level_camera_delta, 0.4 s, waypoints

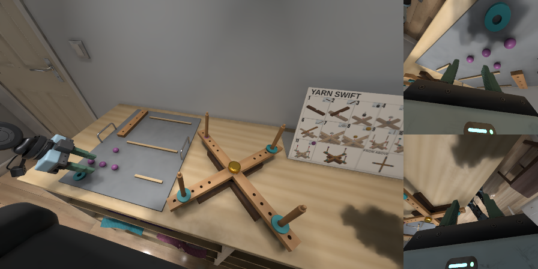R 448 258 91, -21 97 -11, 48 0 -87, 56. L -398 405 285, 46 86 23, -43 -1 90, 53. Base. Head 14 43. Camera 488, 0 68 73, 100 0 0

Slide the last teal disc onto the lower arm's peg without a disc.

R500499500 L424510491499491502500 B500500500 E499499
